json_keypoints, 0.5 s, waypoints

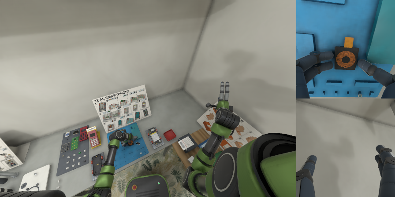R 501 -539 1274, 87 -46 19, -3 34 94, 126, tips 0 -75 146, 12 74 147, -12 74 147. L 452 108 763, 1 -4 -100, 29 -96 4, 47, tips 0 33 129, 12 -32 131, -12 -32 131. Base. Camera 112 -12 1707, 67 -9 -73, -13 -99 0
{"right": {"points": [396.7, -483.5, 1250.3, 503.0, -563.5, 1205.0, 498.6, -513.6, 1342.2], "thumb": [0.0, -74.9, 145.6], "index": [11.5, 73.7, 146.7], "middle": [-11.5, 73.7, 146.7]}, "left": {"points": [451.0, 112.4, 883.0, 461.6, 75.8, 764.4, 442.1, 140.1, 761.9], "thumb": [0.0, 32.6, 129.4], "index": [11.5, -31.7, 130.6], "middle": [-11.5, -31.7, 130.6]}, "base": [0.0, 0.0, 0.000]}

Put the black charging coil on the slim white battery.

{"right": {"points": [396.5, -483.3, 1251.4, 502.2, -563.3, 1205.0, 499.1, -513.8, 1342.4], "thumb": [0.0, -74.8, 145.6], "index": [11.5, 73.6, 146.8], "middle": [-11.5, 73.6, 146.8]}, "left": {"points": [451.0, 112.5, 879.0, 460.3, 80.2, 760.3, 443.5, 135.7, 758.0], "thumb": [0.0, 27.7, 129.4], "index": [11.5, -26.7, 130.6], "middle": [-11.5, -26.7, 130.6]}, "base": [0.5, 0.3, 0.000]}
